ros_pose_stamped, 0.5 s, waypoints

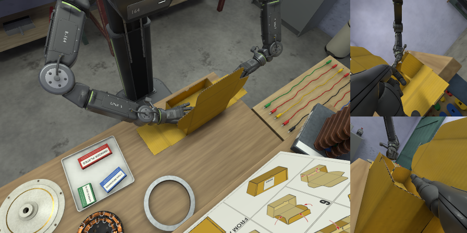R 467 -64 17, 4 49 -87, 45 77 46, 24, tips 45 88 62, 23 120 82, 3 129 86, -15 121 82, -34 103 71. L 453 273 35, 8 -44 -90, 12 90 -43, 34, tips 13 -7 92, 13 -71 93, 5 -37 62, -8 -33 56, -18 -33 50. Base. Camera 762 -368 778, -36 32 -88, 57 82 6
right_pose: {position: {x: 0.4669, y: -0.0641, z: 0.0172}, orientation: {x: -0.230, y: -0.939, z: -0.254, w: 0.041}}
right_gripper: {position: 0.0240}
right_thumb: {thumb_x: 0.0451, thumb_y: 0.0879, thumb_z: 0.0621}
right_index: {index_x: 0.0227, index_y: 0.1202, index_z: 0.0817}
right_middle: {middle_x: 0.0034, middle_y: 0.1288, middle_z: 0.0858}
right_ring: {ring_x: -0.0145, ring_y: 0.1213, ring_z: 0.0817}
right_little: {little_x: -0.0335, little_y: 0.1034, little_z: 0.0712}
left_pose: {position: {x: 0.4525, y: 0.2733, z: 0.0353}, orientation: {x: 0.048, y: 0.973, z: -0.221, w: 0.052}}
left_gripper: {position: 0.0339}
left_thumb: {thumb_x: 0.0126, thumb_y: -0.0073, thumb_z: 0.0923}
left_index: {index_x: 0.0128, index_y: -0.0711, index_z: 0.0932}
left_middle: {middle_x: 0.0054, middle_y: -0.0365, middle_z: 0.0625}
left_ring: {ring_x: -0.0083, ring_y: -0.0334, ring_z: 0.0558}
left_little: {little_x: -0.0179, little_y: -0.0329, little_z: 0.0501}
base: {forward: 0.0000, left: 0.0000, turn_left: 0.000}

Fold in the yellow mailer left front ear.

right_pose: {position: {x: 0.4655, y: -0.0621, z: 0.0030}, orientation: {x: -0.234, y: -0.934, z: -0.263, w: 0.066}}
right_gripper: {position: 0.0250}
right_thumb: {thumb_x: 0.0465, thumb_y: 0.0868, thumb_z: 0.0621}
right_index: {index_x: 0.0223, index_y: 0.1200, index_z: 0.0822}
right_middle: {middle_x: 0.0035, middle_y: 0.1284, middle_z: 0.0862}
right_ring: {ring_x: -0.0145, ring_y: 0.1213, ring_z: 0.0816}
right_little: {little_x: -0.0336, little_y: 0.1025, little_z: 0.0721}
left_pose: {position: {x: 0.4490, y: 0.2687, z: 0.0047}, orientation: {x: 0.036, y: 0.973, z: -0.220, w: 0.055}}
left_gripper: {position: 0.0341}
left_index: {index_x: 0.0129, index_y: -0.0707, index_z: 0.0937}
left_middle: {middle_x: 0.0054, middle_y: -0.0368, middle_z: 0.0618}
left_little: {little_x: -0.0173, little_y: -0.0329, little_z: 0.0497}
